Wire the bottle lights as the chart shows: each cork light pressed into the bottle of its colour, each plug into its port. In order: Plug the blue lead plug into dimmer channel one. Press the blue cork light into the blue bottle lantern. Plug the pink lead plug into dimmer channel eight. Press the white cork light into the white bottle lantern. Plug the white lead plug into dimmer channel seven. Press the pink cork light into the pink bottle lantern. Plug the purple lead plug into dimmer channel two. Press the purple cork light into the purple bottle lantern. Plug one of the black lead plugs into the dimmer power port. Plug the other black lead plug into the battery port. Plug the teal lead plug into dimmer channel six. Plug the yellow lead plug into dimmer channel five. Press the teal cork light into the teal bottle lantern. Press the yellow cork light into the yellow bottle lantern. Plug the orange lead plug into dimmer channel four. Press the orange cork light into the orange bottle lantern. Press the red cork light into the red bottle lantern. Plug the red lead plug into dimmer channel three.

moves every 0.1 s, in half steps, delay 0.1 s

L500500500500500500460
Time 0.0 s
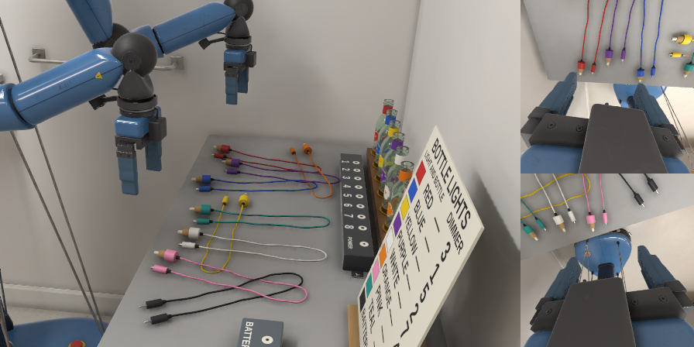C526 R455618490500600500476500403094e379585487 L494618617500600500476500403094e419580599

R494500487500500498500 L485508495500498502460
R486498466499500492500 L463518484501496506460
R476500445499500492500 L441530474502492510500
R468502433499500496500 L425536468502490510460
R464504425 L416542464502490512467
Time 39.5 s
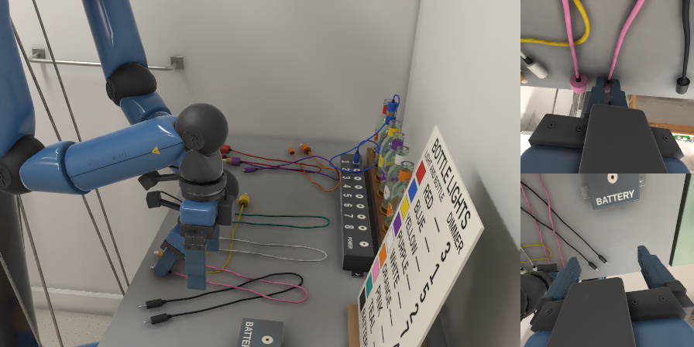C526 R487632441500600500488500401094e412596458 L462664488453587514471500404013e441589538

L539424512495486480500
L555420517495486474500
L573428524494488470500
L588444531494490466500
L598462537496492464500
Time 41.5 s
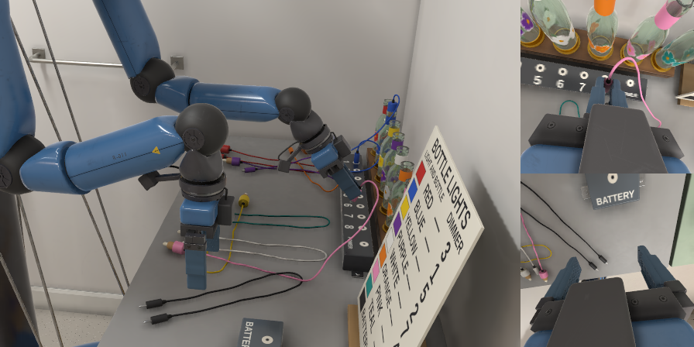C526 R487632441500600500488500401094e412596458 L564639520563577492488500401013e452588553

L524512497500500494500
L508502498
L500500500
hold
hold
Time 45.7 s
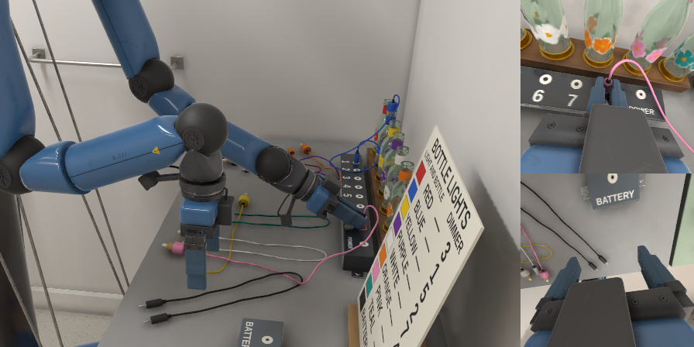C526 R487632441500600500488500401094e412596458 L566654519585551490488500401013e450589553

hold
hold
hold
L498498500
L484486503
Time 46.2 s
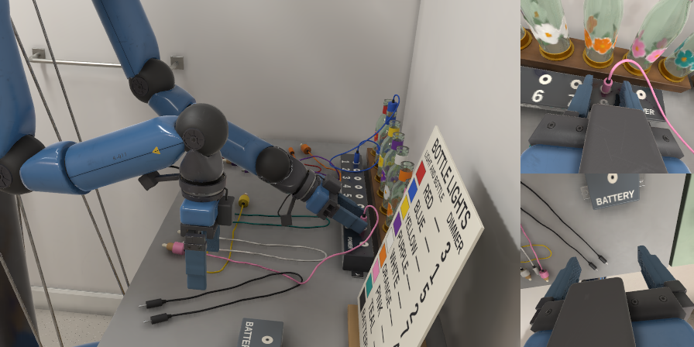C526 R487632441500600500488500401094e412596458 L566654519585551490488500401046e449589553

L466474506
L444462509502500504500
L424452510503500510500
L414452511501500518500
L410456509501500524500
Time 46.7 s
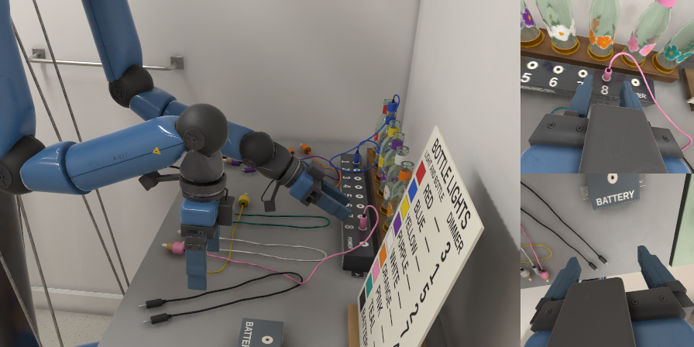C526 R487632441500600500488500401094e412596458 L552645521582556490488500401046e431595561

L406466507504500532500
L400478505506498542500
L398494504507498548500
L396508502505498550500
L396516500505498552500
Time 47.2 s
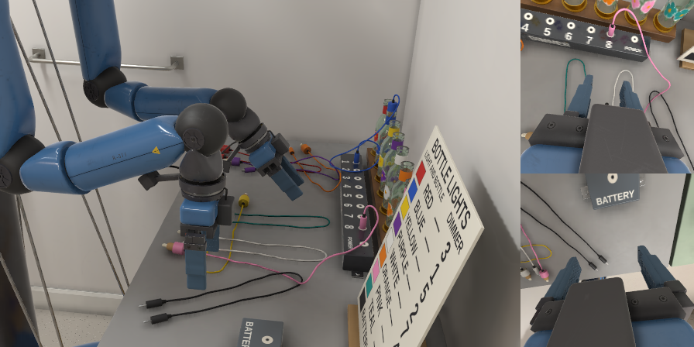C526 R487632441500600500488500401094e412596458 L524639523557582493489500401046e420597565

L394520500507498554500
L394524500507498554500
L394526498505498554500
L394530500505498554500
L394532500507498554500
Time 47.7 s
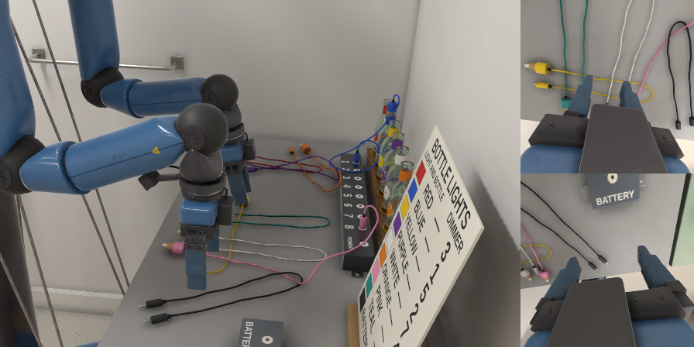C526 R487632441500600500488500401094e412596458 L495645522512599498490499401046e420597565

L402530499507498550500
L414526499504498544500
L432520500504498536500
L452514501503498526500
L474508501501498514500
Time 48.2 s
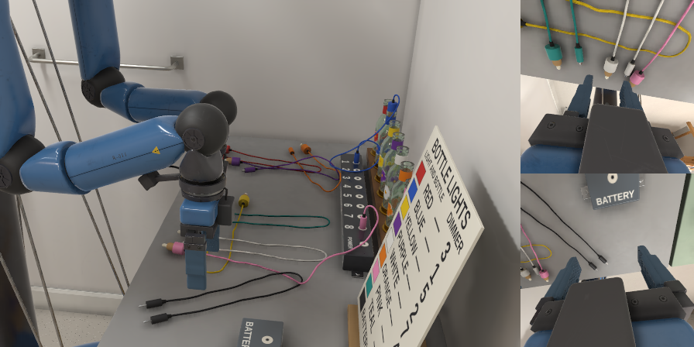C526 R487632441500600500488500401094e412596458 L472652522473596503490500400046e421597565

L492502500500498506500
hold
hold
L508510498500502506492
L518522495501506514500
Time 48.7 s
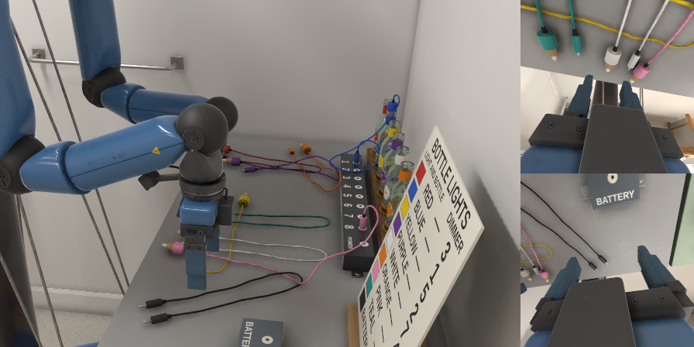C526 R487632441500600500488500401094e412596458 L470652522468595503491500400046e422596564

L524532495503508520500
L526538495503508520500
L522542495503506516500
L512544497503504512500
L502532500500502506500
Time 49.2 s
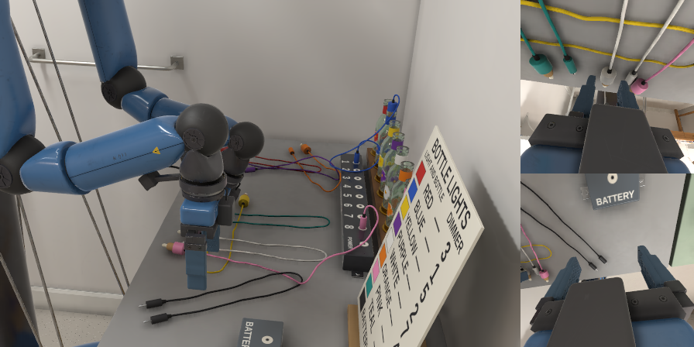C526 R487632441500600500488500401094e412596458 L476663521453588507485500401038e437594555

L498518500500500502500
L498508500
L500502500
hold
hold
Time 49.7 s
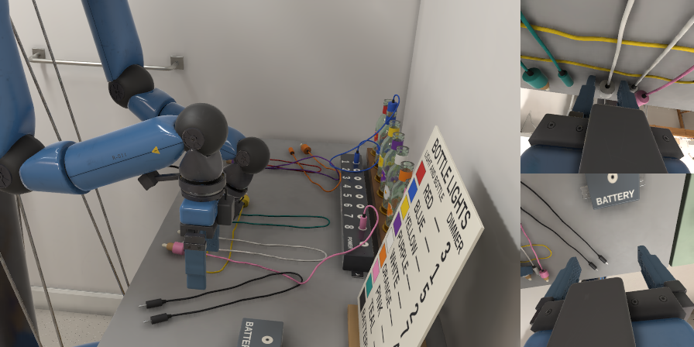C526 R487632441500600500488500401094e412596458 L476666521451587508484500401038e438593555

L500502500500500500462
hold
hold
hold
hold
hold
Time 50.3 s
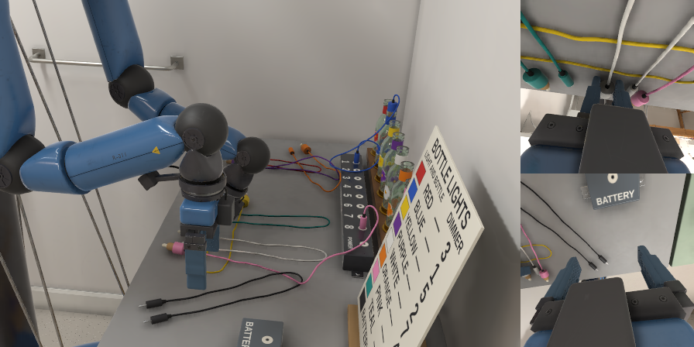C526 R487632441500600500488500401094e412596458 L476666521451587508484500401023e438593555

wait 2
L508474502500500494500
L516444503497498488500
L522428503497496478500
L528422504496496468500
L534420506494498462500
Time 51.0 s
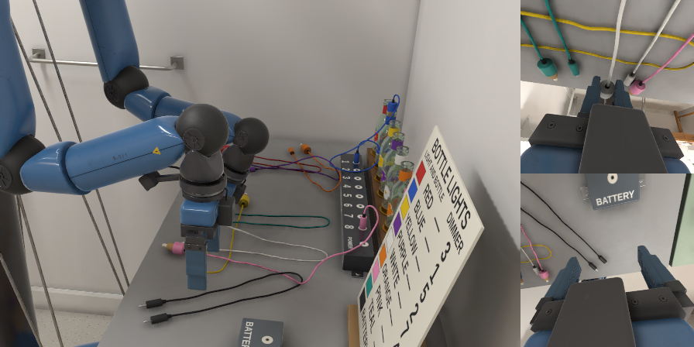C526 R487632441500600500488500401094e412596458 L480654521463593505486500401023e432595559

L542420508494498462500
L555424513496498464500
L567430518498498468500
L581438522498498472500
L591446525499498476500
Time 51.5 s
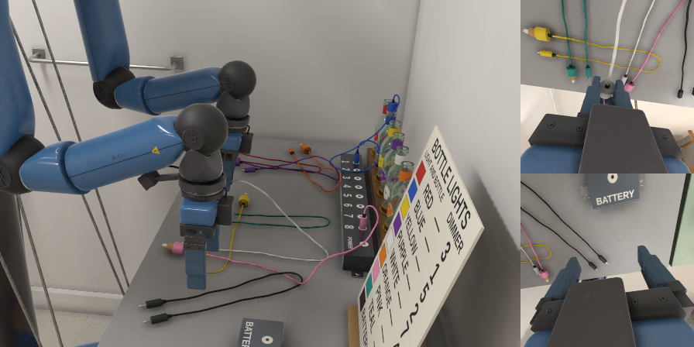C526 R487632441500600500488500401094e412596458 L495634525495600500488499401023e430595560

L596454529499500482500
L598458531499500486500
L598460531499500488500
L598462529499500486500
L598462529499500476500
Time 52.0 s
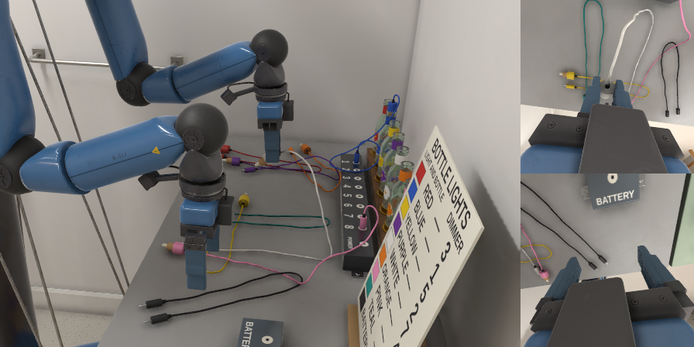C526 R487632441500600500488500401094e412596458 L522621533510600498488500401023e447591557

L600458529498500468500
L602458529496500466500
L602458529496500464500
L602458529496500464500
L604462526496500464500
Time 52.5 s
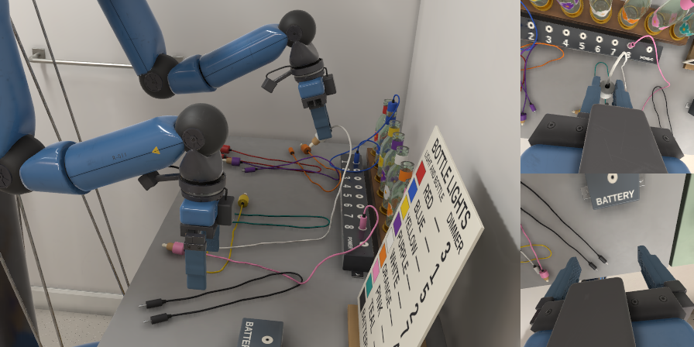C526 R487632441500600500488500401094e412596458 L550610541538592496488500401023e457587559

L605470520496500466500
L605478514496500468500
L601492507496500472500
L590504499497500478500
L570510494497500484500
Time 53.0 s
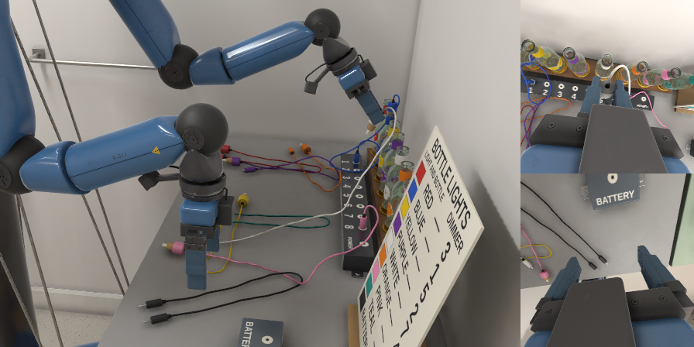C526 R487632441500600500488500401094e412596458 L579605545562578493488500401023e468581560

L550510493497500490500
L524508495500500494500
hold
L498500498
hold
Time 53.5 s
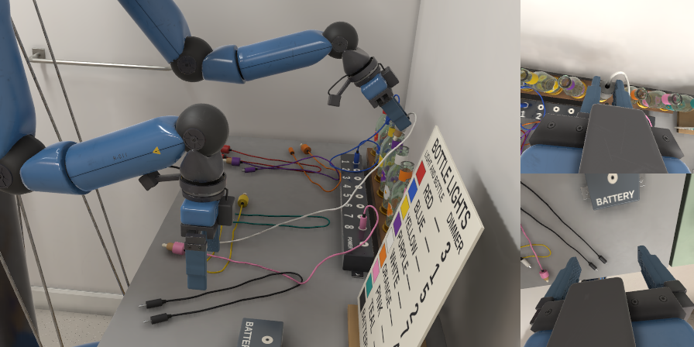C526 R487632441500600500488500401094e412596458 L588607544567574492488500401023e471578560

hold
hold
hold
hold
hold
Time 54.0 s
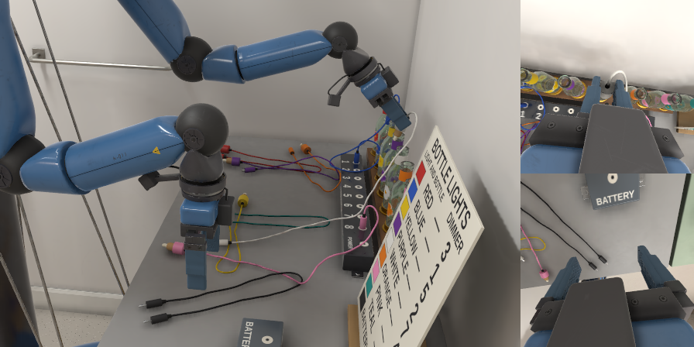C526 R487632441500600500488500401094e412596458 L588607544567574492488500401023e471578560

hold
hold
L502502500497500488500
L506504500497500476500
L506506500496500470500
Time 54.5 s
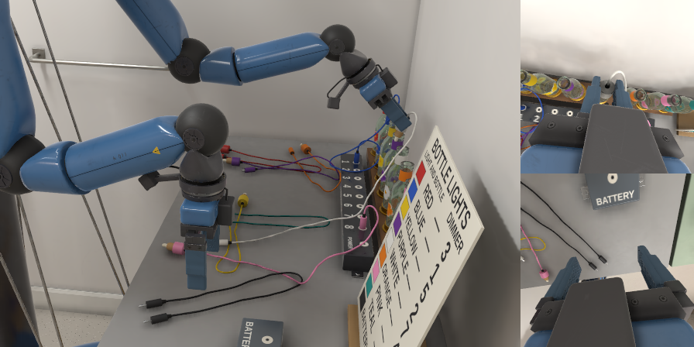C526 R487632441500600500488500401094e412596458 L588608544573568491488500401023e468581560

L506504500496500468500
L504502500496500468500
L502502500497500474500
L502510500497500484500
L502516500
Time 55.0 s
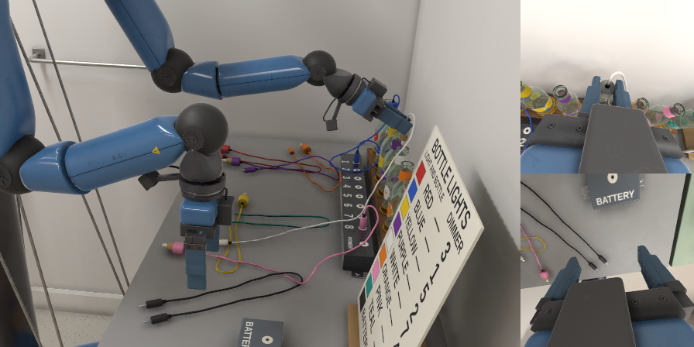C526 R487632441500600500488500401094e412596458 L590609544587548489488500401023e460586561

L500514500
L500514500
L498514500
L498512500500500502500
L498516502
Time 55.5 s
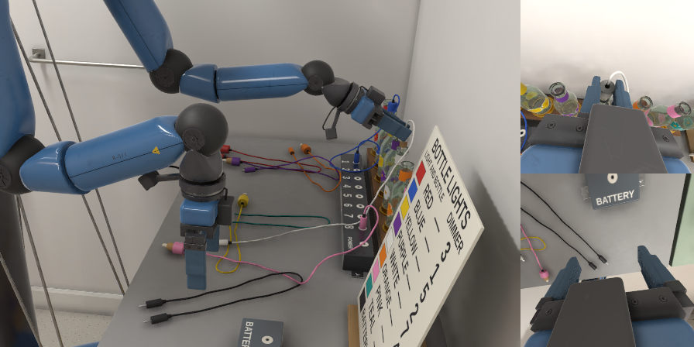C526 R487632441500600500488500401094e412596458 L590613544587548489488499401023e459586561

L498518502
hold
hold
hold
hold
L498514500502500504500
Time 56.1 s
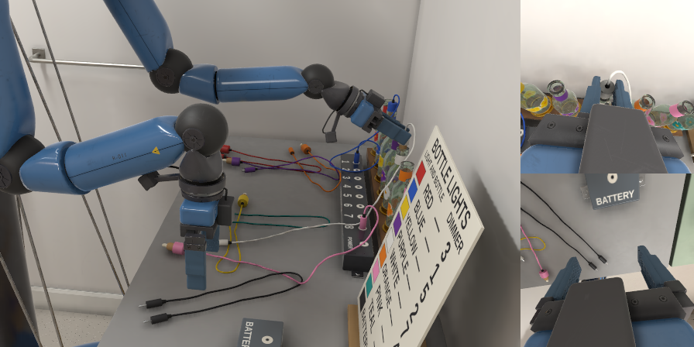C526 R487632441500600500488500401094e412596458 L590614544587548489488499401023e459586561

L496524500
L496530500500500506500
L496536500
L496538502
L496530500
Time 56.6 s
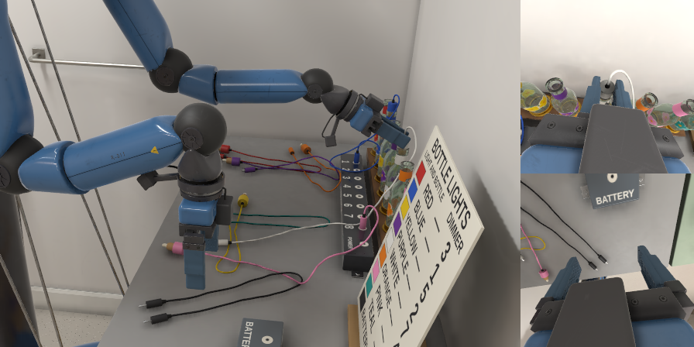C526 R487632441500600500488500401094e412596458 L590617544587548489488500401023e460586561

hold
L496522500
L498510500500500504500
L500500500500500502500
L500496500500500500500
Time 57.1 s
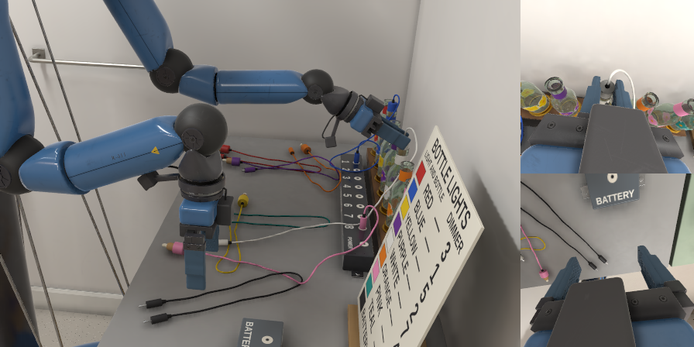C526 R487632441500600500488500401094e412596458 L590617544587548489488500401023e459586561

hold
hold
hold
L500496500500500500518
hold
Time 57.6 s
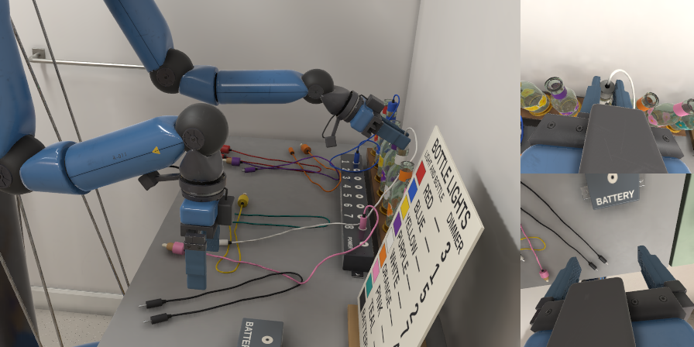C526 R487632441500600500488500401094e412596458 L590617544587548489488500401023e459586561

hold
hold
hold
hold
L496500500
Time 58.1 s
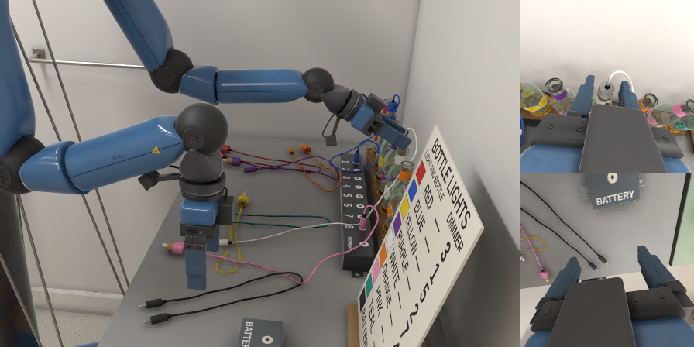C526 R487632441500600500488500401094e412596458 L590616544587548489488500401041e460586561

L478496503
L454490504500500502500
L428490508500500508500
L408492509503500516500
L398502510503498526500
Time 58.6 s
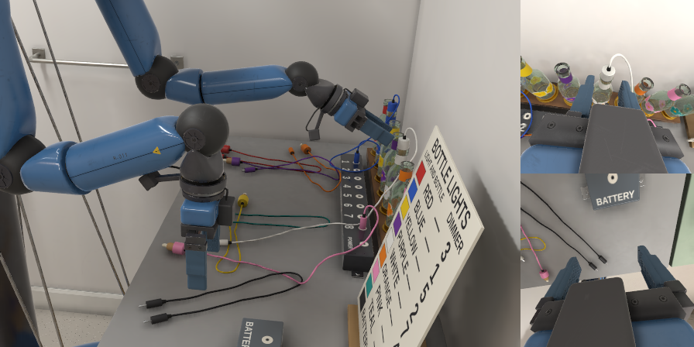C526 R487632441500600500488500401094e412596458 L575614545584554490488500401041e447591563

L398514504504498536500
L403530491504496544500
L411542479505492550500
L420550470505490552500
L426552464503490554500
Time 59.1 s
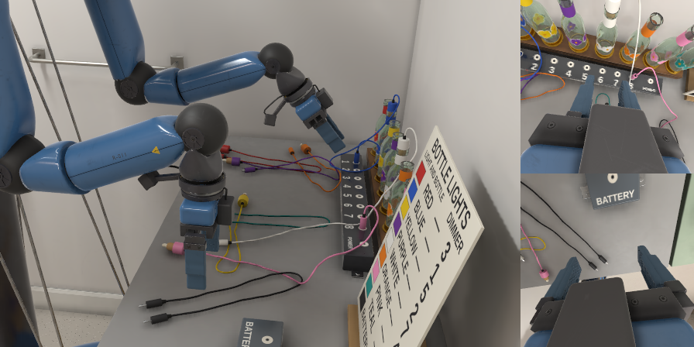C526 R487632441500600500488500401094e412596458 L549623542556583496494500400041e441593562

L426550460501490554500
L426548460501490552500
L426548460501490552500
L426546460499490552500
L428544458497488552500
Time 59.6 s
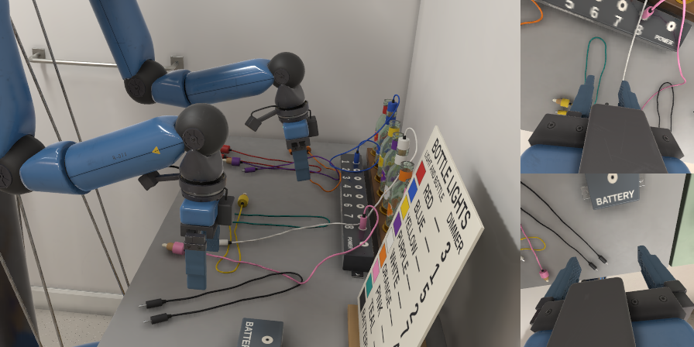C526 R487632441500600500488500401094e412596458 L529636531511599500503500400041e448591557

L426544458497488552500
L426542458495490552500
L428540458495490550500
L434536462495490546500
L442530467494492540500
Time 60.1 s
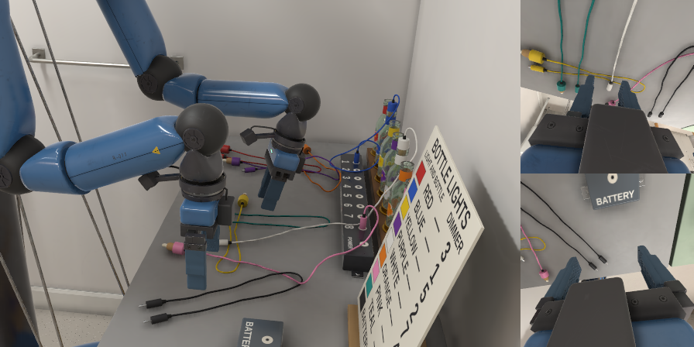C526 R487632441500600500488500401094e412596458 L509648520464593495514500401041e456586552

L457522474494494530500
L471514482495496520500
L485506491499498510500
hold
hold
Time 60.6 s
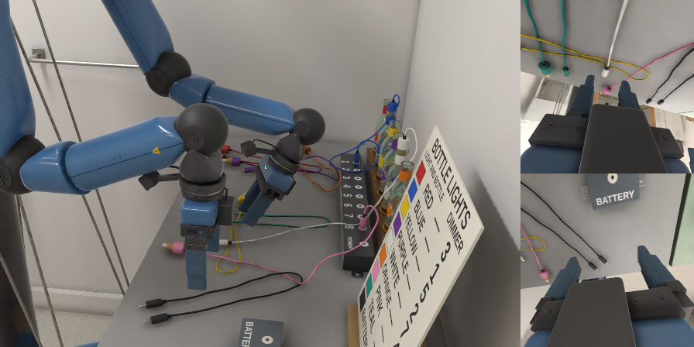C526 R487632441500600500488500401094e412596458 L502651516449586492517500401041e459584550

hold
L484512499498502502476
L466524496498506504500
L454536495498508506500
L452542493498508506500
L462544494500506506500
